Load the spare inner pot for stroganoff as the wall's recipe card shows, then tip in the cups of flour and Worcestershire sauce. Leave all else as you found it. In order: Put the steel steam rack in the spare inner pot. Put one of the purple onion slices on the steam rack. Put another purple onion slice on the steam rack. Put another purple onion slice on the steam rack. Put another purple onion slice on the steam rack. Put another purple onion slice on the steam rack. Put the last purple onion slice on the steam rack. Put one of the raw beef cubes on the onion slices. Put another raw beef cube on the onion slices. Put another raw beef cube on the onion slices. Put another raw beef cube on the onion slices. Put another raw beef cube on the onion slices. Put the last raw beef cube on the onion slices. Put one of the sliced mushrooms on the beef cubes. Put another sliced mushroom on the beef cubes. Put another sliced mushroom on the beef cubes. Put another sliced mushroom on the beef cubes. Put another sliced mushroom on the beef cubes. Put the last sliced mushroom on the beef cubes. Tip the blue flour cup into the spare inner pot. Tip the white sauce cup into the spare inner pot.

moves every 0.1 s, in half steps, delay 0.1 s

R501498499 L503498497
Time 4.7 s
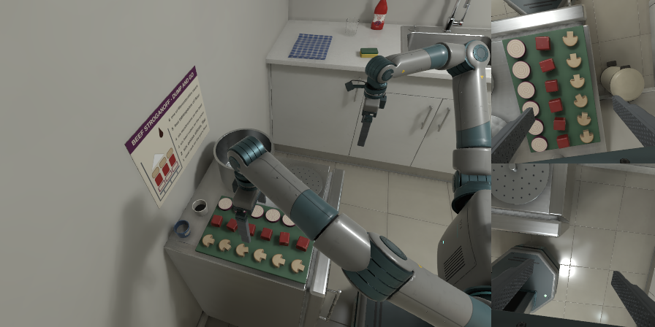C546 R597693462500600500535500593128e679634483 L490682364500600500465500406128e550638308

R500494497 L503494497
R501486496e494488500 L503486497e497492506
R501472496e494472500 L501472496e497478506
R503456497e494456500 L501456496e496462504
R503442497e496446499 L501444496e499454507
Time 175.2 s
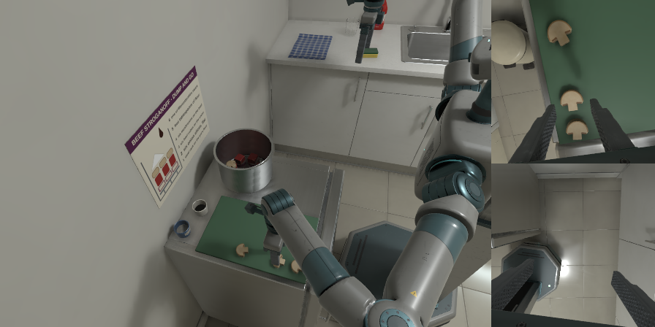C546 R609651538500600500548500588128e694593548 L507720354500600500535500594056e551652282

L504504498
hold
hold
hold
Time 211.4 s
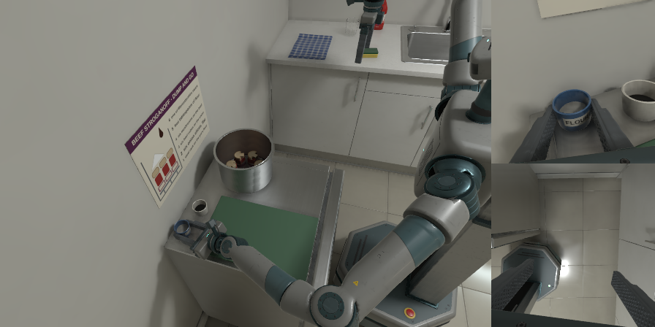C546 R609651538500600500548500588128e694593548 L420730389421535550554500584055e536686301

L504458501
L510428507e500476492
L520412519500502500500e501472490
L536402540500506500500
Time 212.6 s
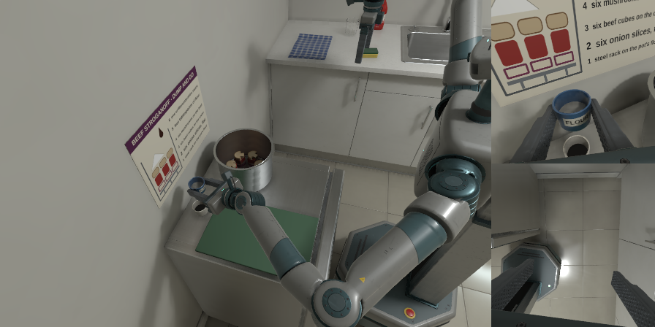C546 R609651538500600500548500588128e694593548 L440694413427536558563500578055e535674300

L586454595500512500500
L588466599501510501500e470500549
L589478601501510501500
L592486604501510501500
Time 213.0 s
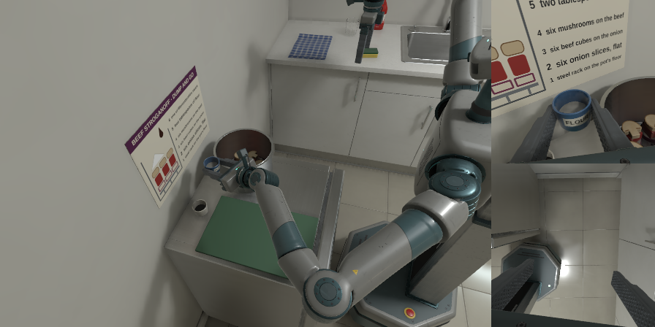C546 R609651538500600500548500588128e694593548 L454687429431536563567500574055e531673306

L592492601500512500500
L585496594500512500500
L574496581500510500500e475512559
L558498563500508500500e480510550
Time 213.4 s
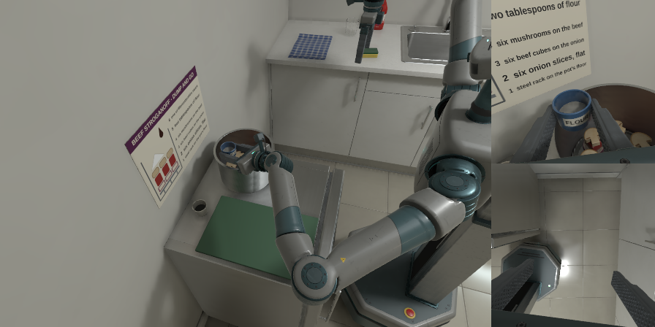C546 R609651538500600500548500588128e694593548 L468686446435536567572500570055e525675316

L544498547e484502540
L526498528
L513496512501502501500
L506496503
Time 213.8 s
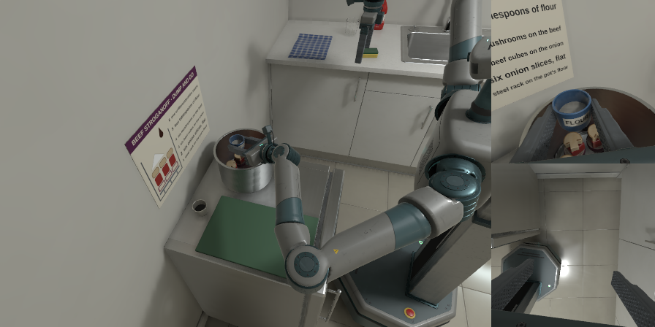C546 R609651538500600500548500588128e694593548 L474686453437536569574500568055e523676323

hold
hold
hold
hold
L501498499485508516500
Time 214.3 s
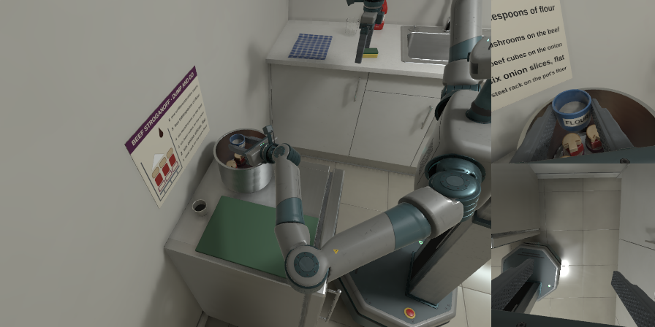C546 R609651538500600500548500588128e694593548 L475686454437535569574500567055e522676323

L501498499470516535500
L503498500448530558500
L504498498431538575500e496446499
L504496498420544587500
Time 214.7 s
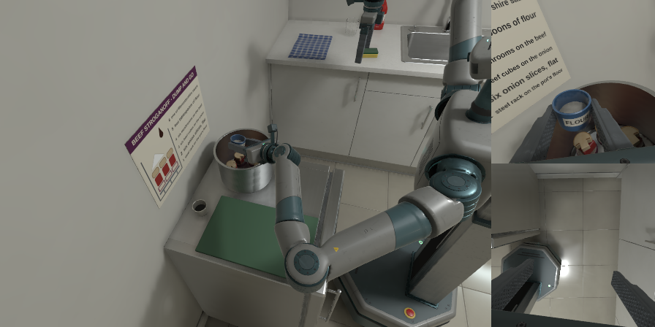C546 R609651538500600500548500588128e694593548 L475686454437535569577529556055e522674323

L503496497418548593500
L501496499418548593500e500438500
L500498497420546590500
L501498499425542583500
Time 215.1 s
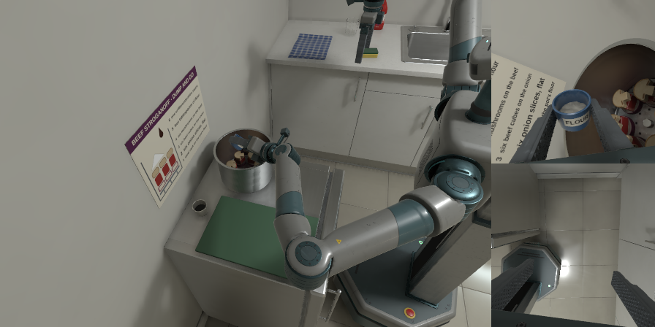C546 R609651538500600500548500588128e694593548 L475686454437535569561578516055e522664322

L503500497430538577500e500446508
L501498499437536570500
L501498499442532564500
L501498499448530558500
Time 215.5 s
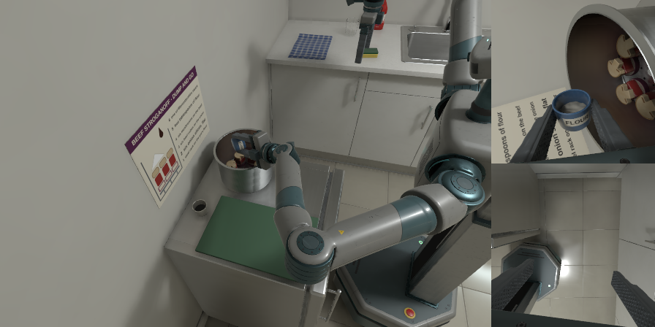C546 R609651538500600500548500588128e694593548 L475686454437535569513593465055e522655323

L503498500451528555500e502456510
L503496500452526554500
L501496499453526552500
L503496497456524547500
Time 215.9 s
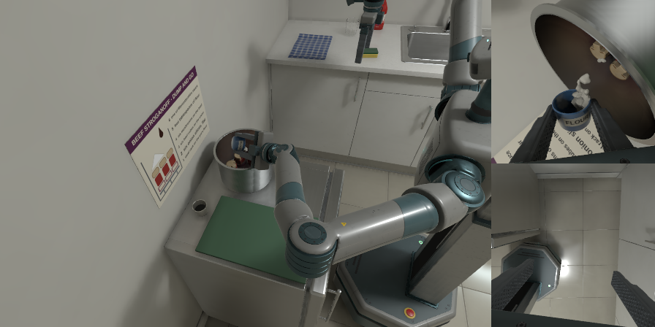C546 R609651538500600500548500588128e694593548 L475686454437535569482580443055e523648323

L503498497459522544500e500484506
L503498497463520539500
L501500499468518536500e497504506
L501498499474516530500e499506501
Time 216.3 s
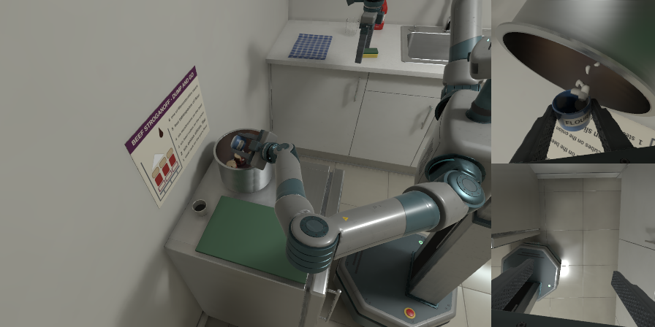C546 R609651538500600500548500588128e694593548 L475686454437536569453553429055e523643324

L501498499479512525500
L501498499488508516500
hold
L503498500497500503500
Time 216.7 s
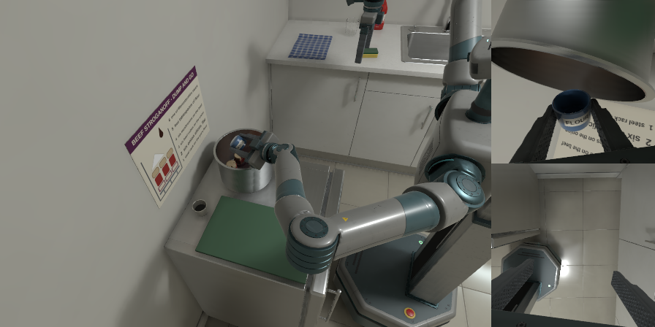C546 R609651538500600500548500588128e694593548 L475686454437535569442537428055e523644324

L501498499
hold
hold
hold
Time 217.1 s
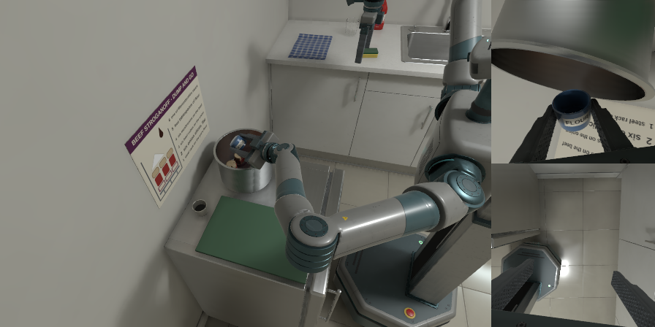C546 R609651538500600500548500588128e694593548 L475686454437536569442536427055e523644324

hold
L503498497
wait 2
L501496499515492484500
L501496499532484467500
L501498499554470440500
L501498499569462425500e494560495
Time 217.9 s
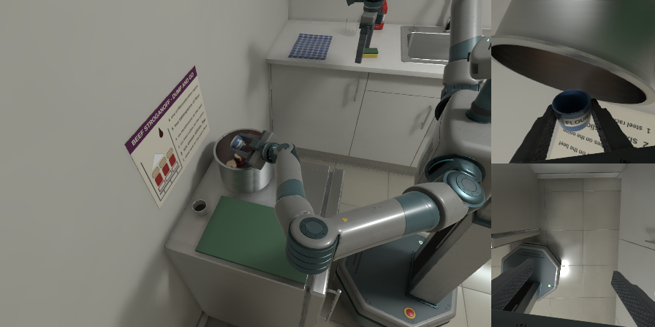C546 R609651538500600500548500588128e694593548 L475686454437536569447545428055e523645324

L501498499580456413500
L501496499582454410500e497564492
L501498499584454409500
L501498499584452409500e497560500
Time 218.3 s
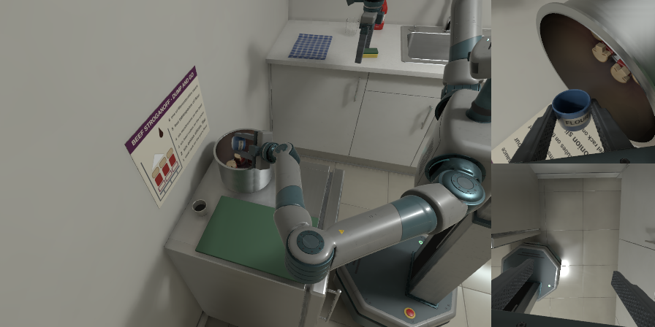C546 R609651538500600500548500588128e694593548 L475686454437536569494586450055e522656323

L501498499584452409500
L501496499584452409500
L503498497584454409500
L501498499584454409500e502562510
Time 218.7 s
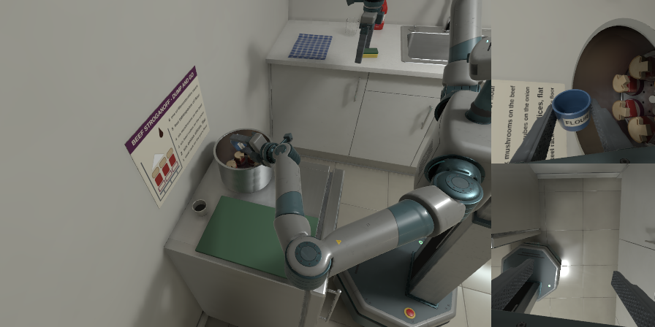C546 R609651538500600500548500588128e694593548 L475686454437536569550587501055e522666322

L501498499584454409500
L501496499582454410500
L501498499571460422500e503550514
L498498496558466436500
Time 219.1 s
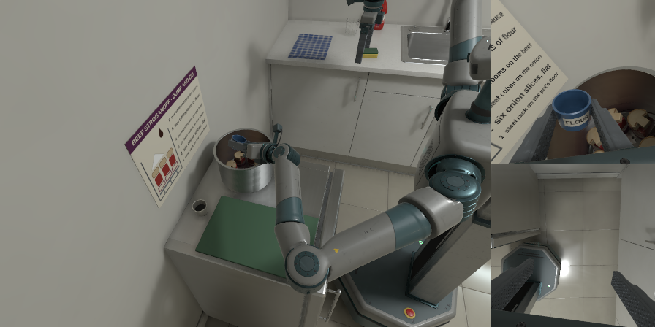C546 R609651538500600500548500588128e694593548 L475686454437535569577538550055e523676323

L487496482536476459500
L472498463518486481500
L450498436505490494500
L431498416500490500500
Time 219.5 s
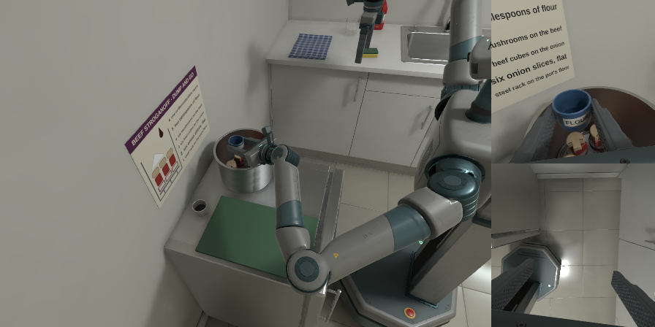C546 R609651538500600500548500588128e694593548 L474686452437536569574502567055e524681323

L418498403500490500500e527482437
L415502398500490500500e529480434
L414512396500488500500e529486440
L415524398500488500500e530496445
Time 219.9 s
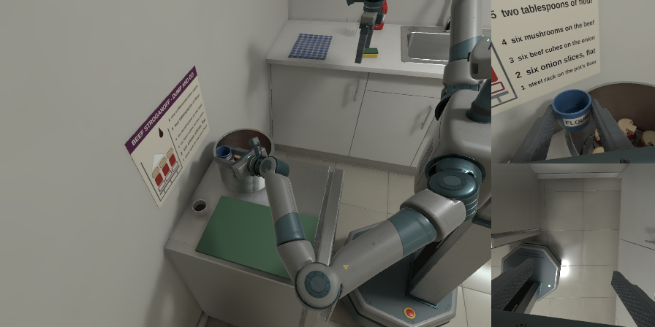C546 R609651538500600500548500588128e694593548 L462686439433536565570500571055e528679312

L419542402500488500500e526502458
L421556406500488500500e524508463
L424564409500488500500e523510467
L425570410500488500500
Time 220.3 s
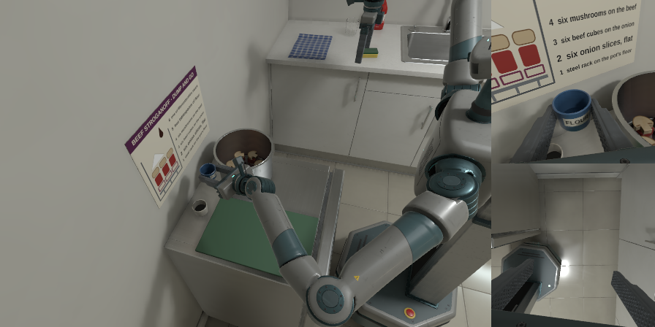C546 R609651538500600500548500588128e694593548 L447692420429536561565500576055e533678304

L427568412499488501500
L428570410499488501500
L427570412500488500500
L427570412500488500500
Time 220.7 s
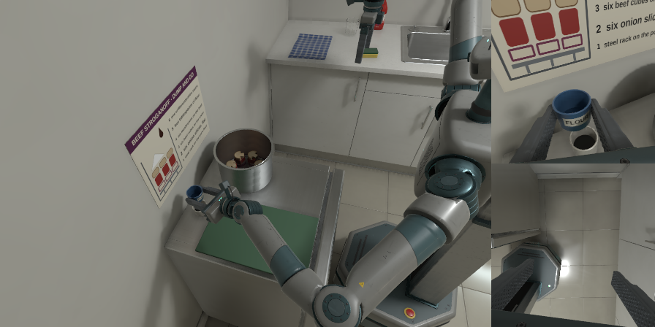C546 R609651538500600500548500588128e694593548 L436703407426536556560500580055e536681300

L434578418500490500500e504520501
L443582429499490501500e502524507
L465582453
L482574475
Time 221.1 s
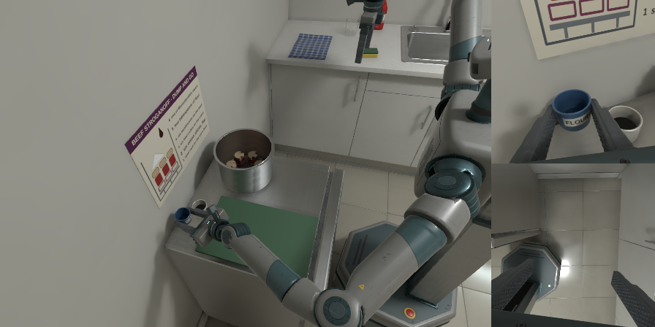C546 R609651538500600500548500588128e694593548 L423718391422536551555500583055e537684299

L497558492
L501542499
L503522500
L503508500500500500517
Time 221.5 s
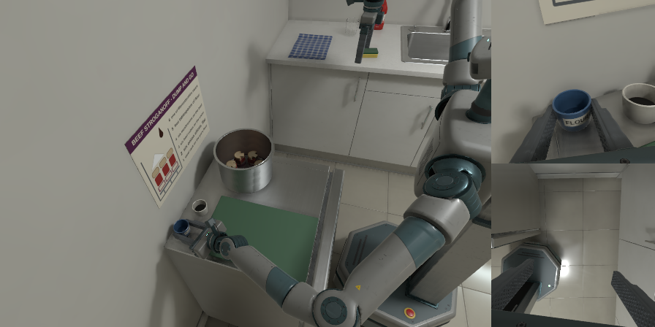C546 R609651538500600500548500588128e694593548 L420728388421536550554500584055e538689301

L503500500
hold
hold
hold
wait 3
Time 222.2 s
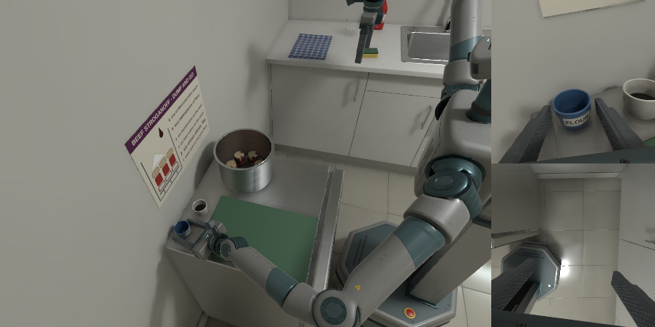C546 R609651538500600500548500588128e694593548 L420730388421536550554500584072e538690301

L501496501
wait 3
L517488491
L531476482
L550460470500502500500
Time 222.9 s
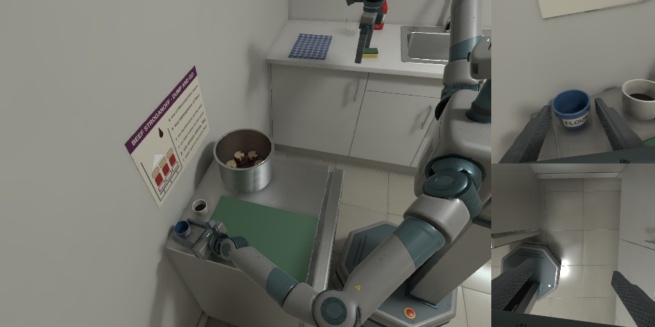C546 R609651538500600500548500588128e694593548 L421730388421536550554500584072e538690301

L563450471500506500500
L578450502500510500500
L583456540500514500500e516470471
L581476577500516500500
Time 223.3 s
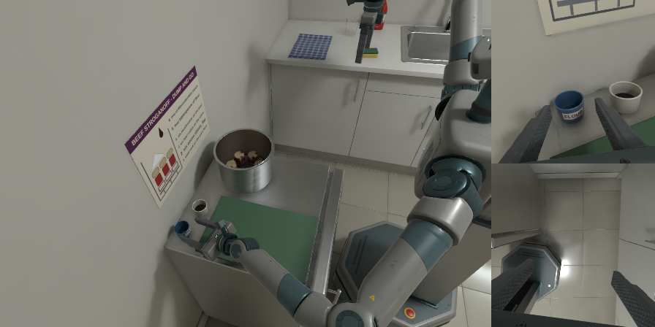C546 R609651538500600500548500588128e694593548 L431722385423536553556500583072e544685292

L573492591500518500500
L559506583501514499500
L544510567503512500500
L527508539
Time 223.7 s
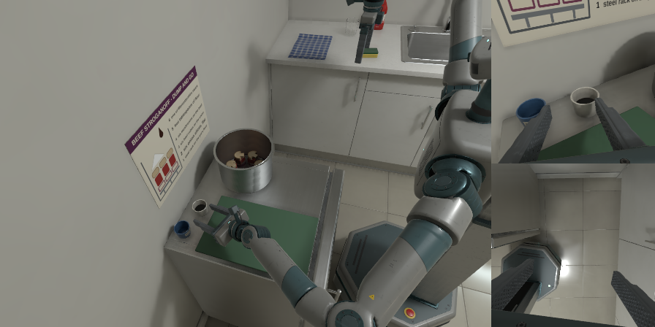C546 R609651538500600500548500588128e694593548 L442721399428536559563500577072e543685292

hold
hold
hold
hold
L489508512
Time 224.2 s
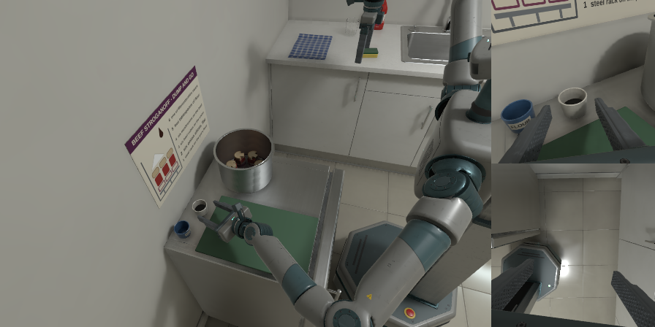C546 R609651538500600500548500588128e694593548 L445722402429536561565499576072e543687294

L475520523499500501500
L461532538
L456536544
L460532539
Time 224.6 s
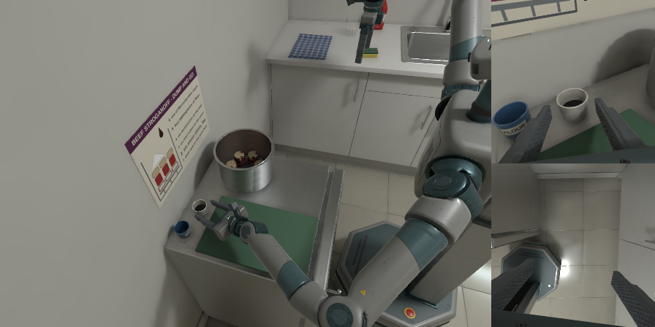C546 R609651538500600500548500588128e694593548 L440726406429536561565500576072e541690298

L470524529500500500500
L482512516
hold
hold
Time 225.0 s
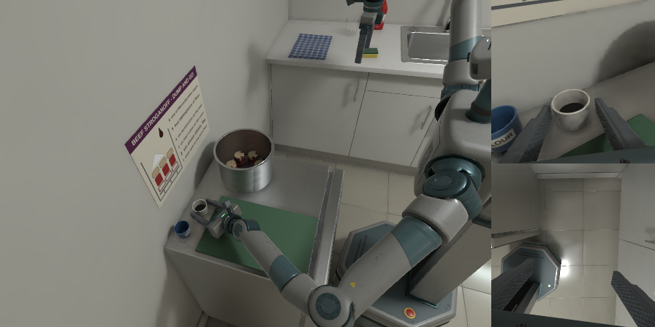C546 R609651538500600500548500588128e694593548 L435730411429536561565500576072e537694305

hold
L503498500500500500495
hold
L503498500500500500495
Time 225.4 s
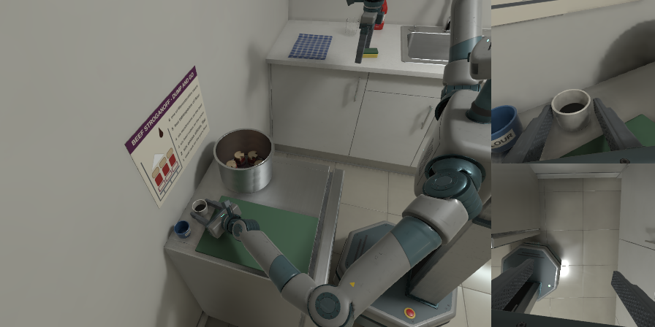C546 R609651538500600500548500588128e694593548 L435730411429536561565500576067e536694305

hold
L503498500500500500495
hold
L503498500500500500495
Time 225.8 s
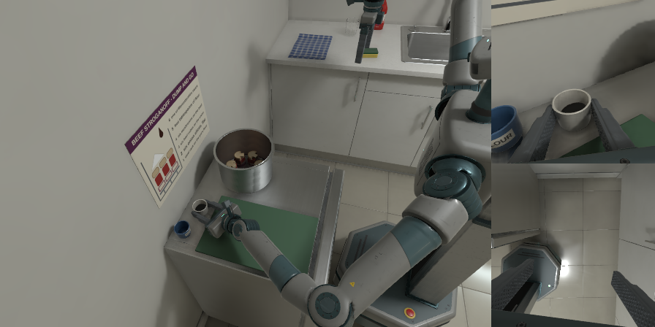C546 R609651538500600500548500588128e694593548 L435730411429536561565500576057e536694305

hold
hold
hold
hold
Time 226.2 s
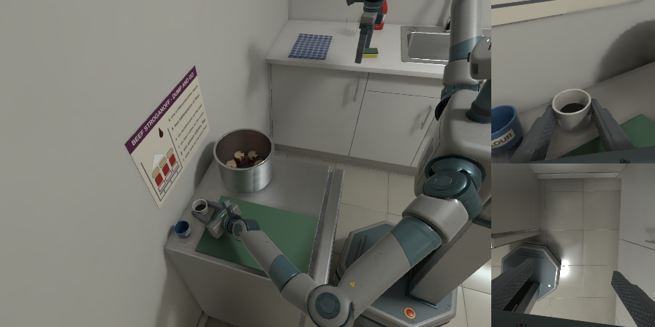C546 R609651538500600500548500588128e694593548 L435730411429536561565500576056e536694305

hold
hold
hold
L501478499
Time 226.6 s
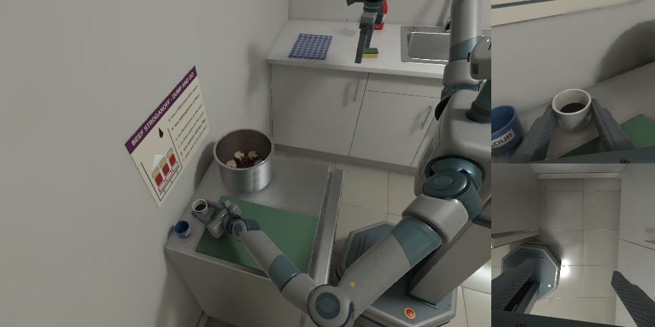C546 R609651538500600500548500588128e694593548 L435730411429536561565500576056e536694305

L503454500
L506422505
L512400511500504500500
L526386525500506500500
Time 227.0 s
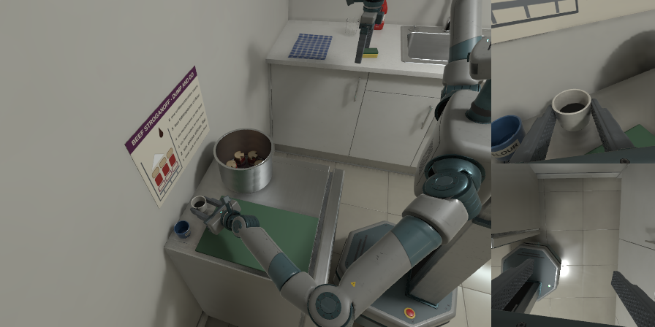C546 R609651538500600500548500588128e694593548 L435723412429536561565500576056e536691305

L536376534500508500500
L547374544500510500500
L551374548500510500500
L558384558500510500500e481458518
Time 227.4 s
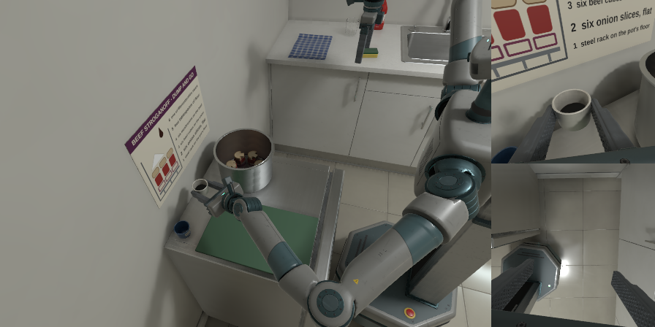C546 R609651538500600500548500588128e694593548 L439706416432536563568500573056e534683304

L570398569500510500500e478468526
L580428581500510500500e477484533
L592456589500510500500e474500545
L598478598501510501500e473510552
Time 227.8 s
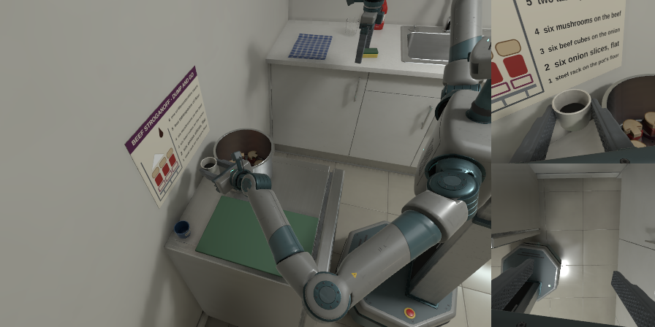C546 R609651538500600500548500588128e694593548 L450688427435537567572500570056e531677307

L599488599501510501500
L595494592
L584496583500508500500
L568498565500506500500
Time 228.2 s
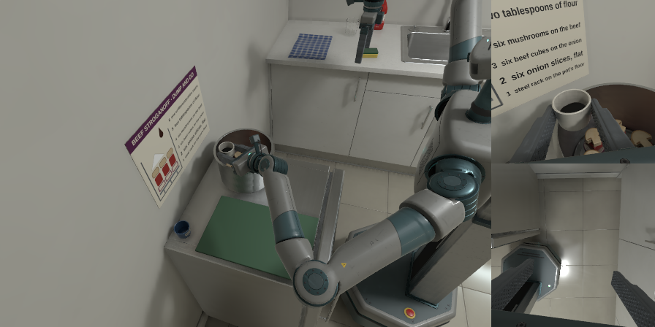C546 R609651538500600500548500588128e694593548 L467686445439536570576500566056e526680316

L551498548500506500500
L532498527
L516498512
hold
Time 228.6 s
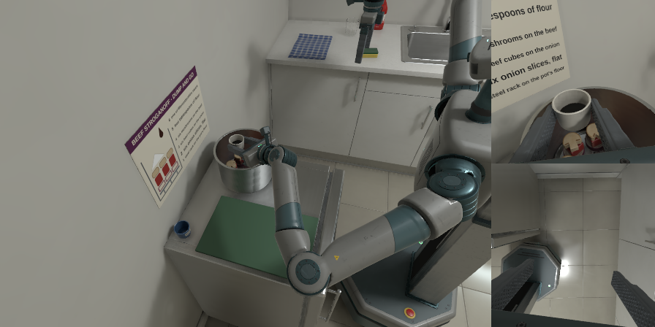C546 R609651538500600500548500588128e694593548 L475686453441536572577500563056e524682323

hold
hold
hold
hold
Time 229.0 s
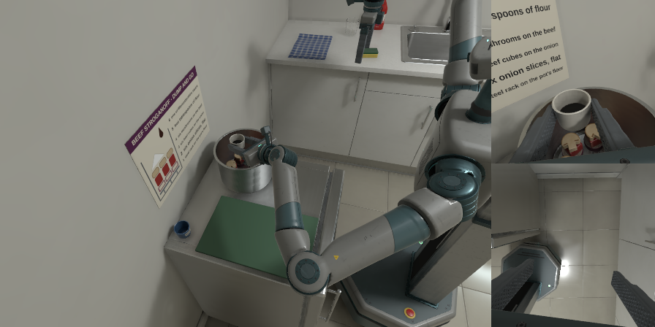C546 R609651538500600500548500588128e694593548 L475686454441536572578500563056e524682323

hold
L500500497
hold
hold
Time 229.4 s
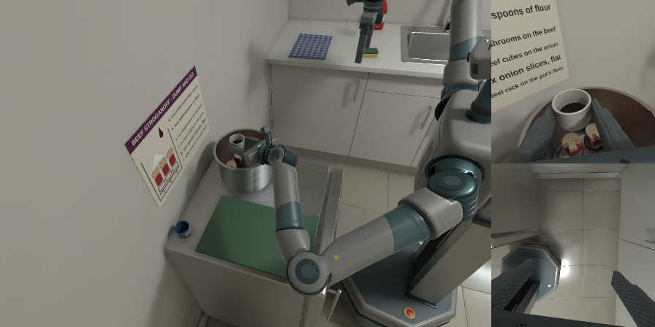C546 R609651538500600500548500588128e694593548 L475686454441536572578500563056e524682323

hold
L504496498486508517500
L504496498471518536500e497472494
L504496498452530562500
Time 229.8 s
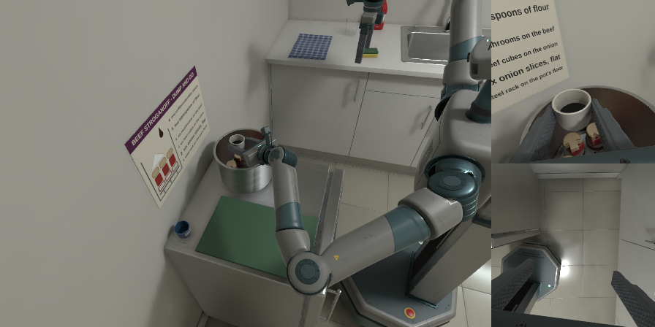C546 R609651538500600500548500588128e694593548 L475686453441536572579506561056e524682323

L501496499439538580500
L501498499430544588500e496444496
L501498499429544587500
L501498499434540581500
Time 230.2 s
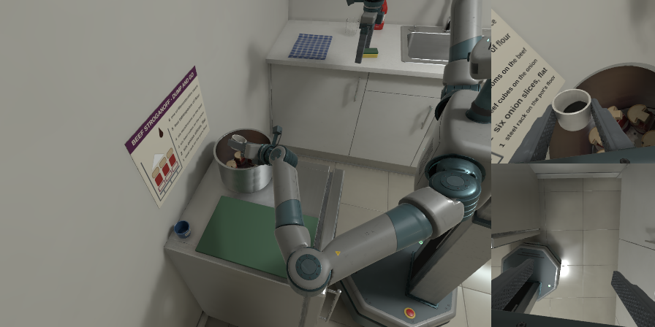C546 R609651538500600500548500588128e694593548 L475686454441536572575558533056e523675321

L503498497440536572500
L501498499447534565500e498458496
L501496499452530559500
L501496499454528558500
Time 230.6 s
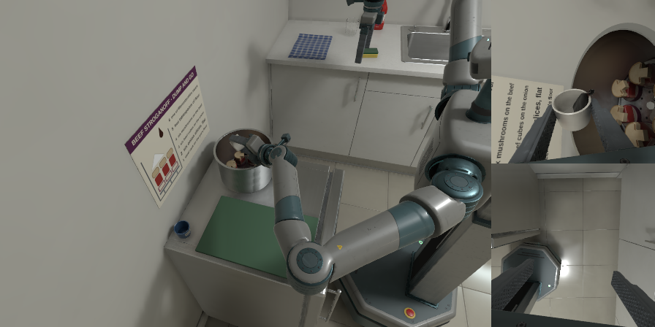C546 R609651538500600500548500588128e694593548 L475686453441536572550587498056e523667320

L503496500455528556500
L503498500455528556505e499462504
L501498499455528556500
L503498497458528554500
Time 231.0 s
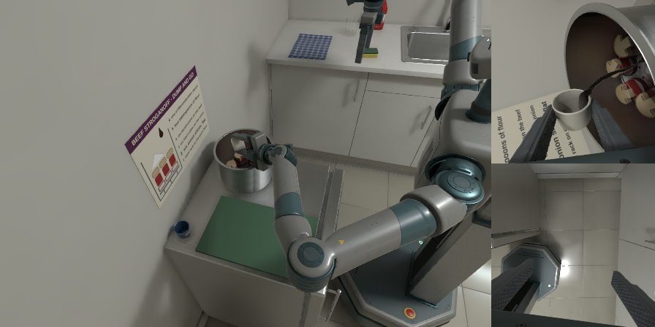C546 R609651538500600500548500588128e694593548 L475686454441536572512592464056e523662320

L503498497459526549500
L501498499464522543500
L501498499471518536500
L503498500478514529500
